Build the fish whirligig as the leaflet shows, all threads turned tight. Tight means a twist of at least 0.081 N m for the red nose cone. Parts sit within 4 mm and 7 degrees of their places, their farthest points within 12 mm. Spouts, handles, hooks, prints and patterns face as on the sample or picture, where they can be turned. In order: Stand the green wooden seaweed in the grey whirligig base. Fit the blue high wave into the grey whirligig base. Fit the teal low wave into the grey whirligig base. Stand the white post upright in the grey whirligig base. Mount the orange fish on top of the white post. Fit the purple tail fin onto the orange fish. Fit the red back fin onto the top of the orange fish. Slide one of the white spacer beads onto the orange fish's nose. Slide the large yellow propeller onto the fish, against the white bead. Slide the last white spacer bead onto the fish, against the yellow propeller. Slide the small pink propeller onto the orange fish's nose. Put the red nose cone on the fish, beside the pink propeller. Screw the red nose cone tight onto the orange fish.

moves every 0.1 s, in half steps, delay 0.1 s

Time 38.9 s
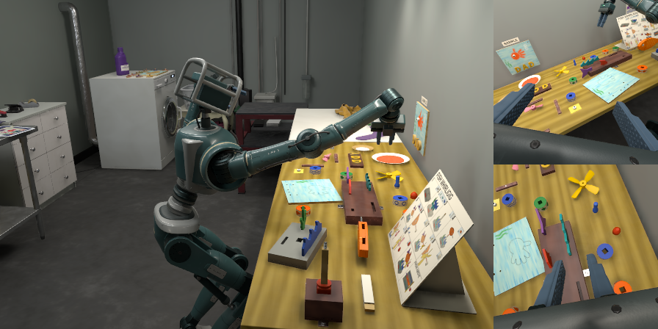C519 R621623639510583556598502479032e548611606 L486603765585528455447543427110e415657796

B501529515
B501526513
R502500499 B502523511
B501519510
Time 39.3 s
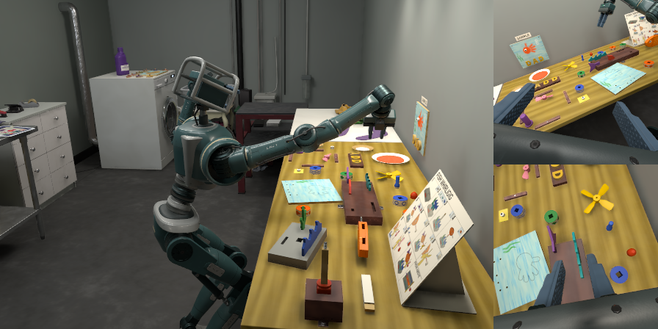C519 R619623659508583556599502483032e548611623 L479603779587528459450543425110e406657807

B501516508
B501512506
B501508504
hold
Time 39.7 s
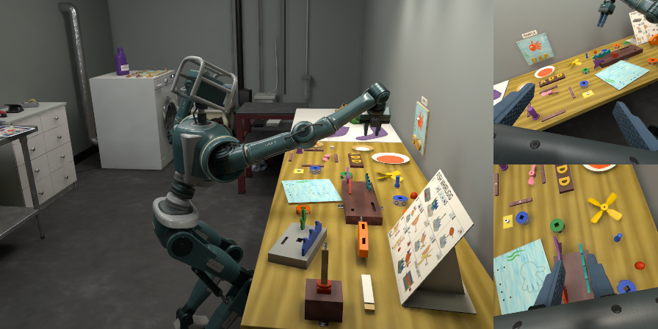C519 R618623669507583556599502486032e547611633 L475603786588528461452543424110e400657813

hold
hold
hold
hold
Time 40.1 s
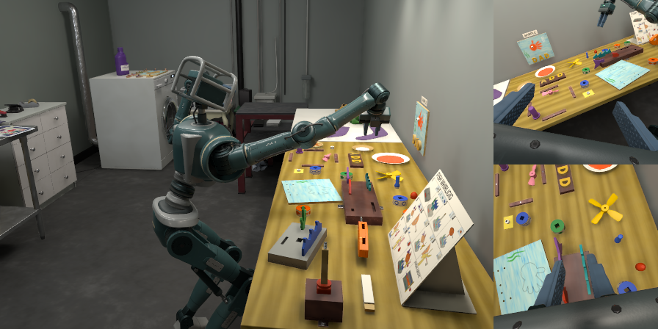C519 R618623670507582556599502486032e547611634 L475603786588528461452543424110e400657814

R500512500
R501526502
R501548502
R501564502
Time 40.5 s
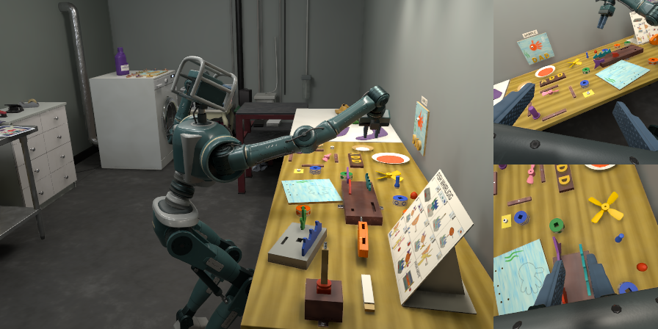C519 R618626670507583556599501486032e548615632 L475603786588528461452543424110e400657814

R500582500503502500500
R501594502
R501600502
R503598503
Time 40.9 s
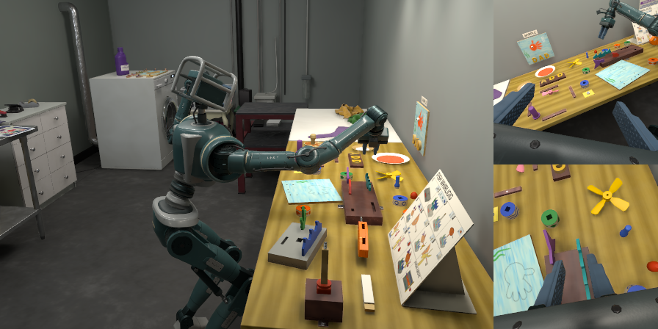C519 R618645670508582557599501485032e549632623 L475603786588528461452543424110e400657814

R501592502
R500586500
R500572500
R500560500
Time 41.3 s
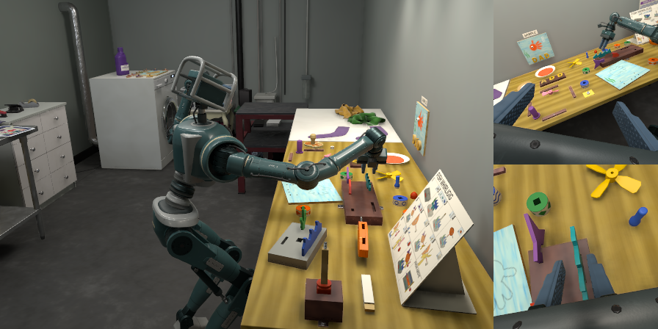C519 R618665670508582557599501484032e547644617 L475603786588528461452543424110e400657814

R500544500
R500530500
R500516500
R500508500500502500500
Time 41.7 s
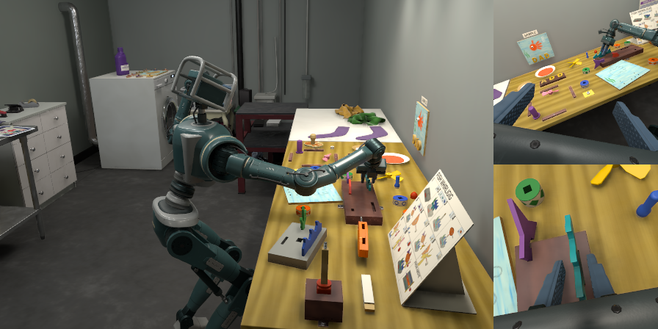C519 R618674670508582557599501484032e546650616 L475603786588528461452543424110e400657814

hold
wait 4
R501502502
hold
hold
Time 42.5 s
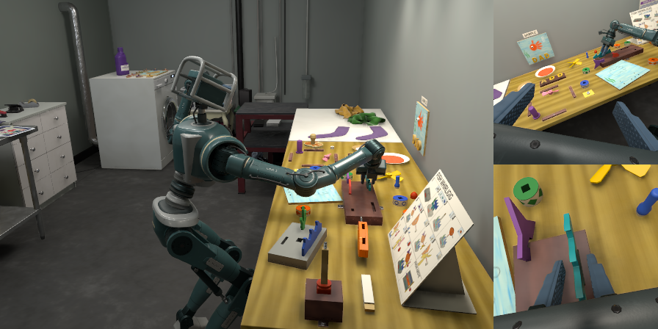C519 R618675670508582557599501484032e546650616 L475603786588528461452543424110e400657814

hold
R500500500500500500468
hold
hold
hold
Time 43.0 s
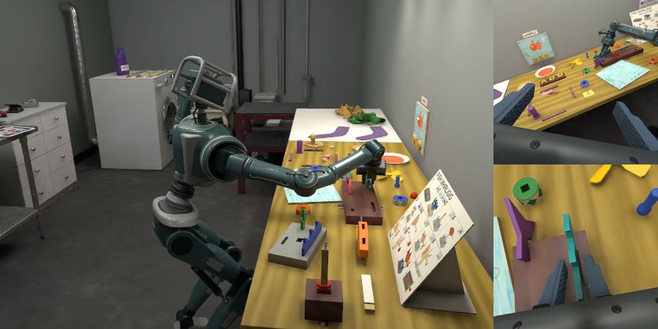C519 R618675671508582557599501484021e546650616 L475603786588528461452543424110e400657814

hold
hold
R500496500
R500492500
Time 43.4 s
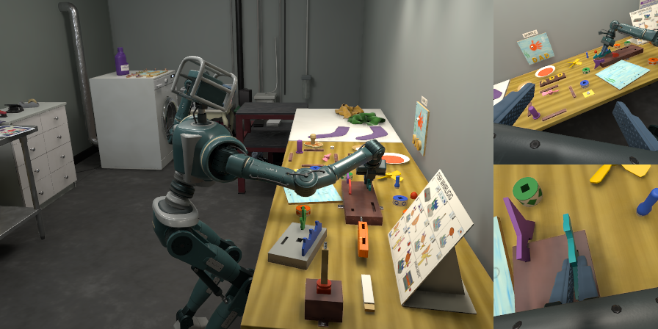C519 R618675671508582557599501484008e546650616 L475603786588528461452543424110e400657814

R500486500
R500478500
R500468500
R497458500
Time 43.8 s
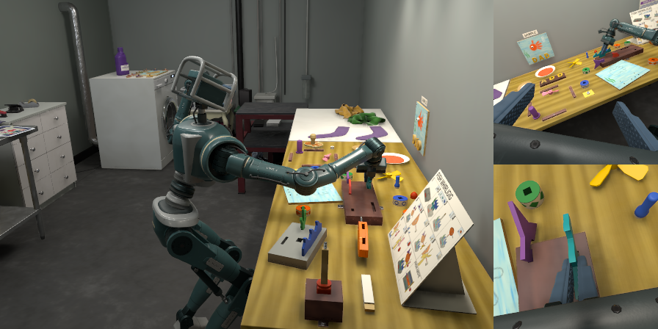C519 R618672670508582557599501484008e546649616 L475603786588528461452543424110e400657814

R493450498
R488444495
R480436491
R471428487
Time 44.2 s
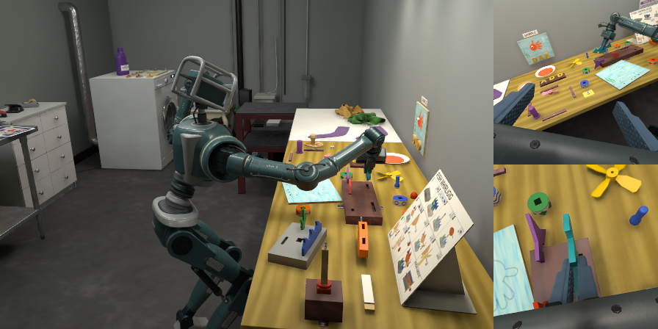C519 R617661670508582557599501484008e547644616 L475603786588528461452543424110e400657814

R469428484
R470436486e497484490
R475452489
R484468493500502500500
